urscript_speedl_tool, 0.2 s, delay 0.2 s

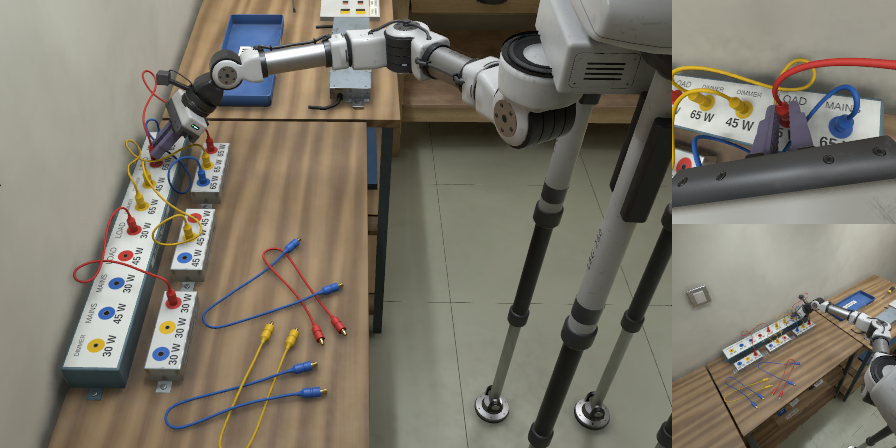R -376 898 1174, -69 67 -28, -35 2 94, 14. Base. Camera 1804, -1 69 73, 100 1 0

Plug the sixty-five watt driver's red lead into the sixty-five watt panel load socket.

speedl(in_tool([-0.002, 0.000, 0.002, 0.00, 0.00, 0.00]), a=5)
rq_move(254)
set_base([0.000, 0.000, 0.00])
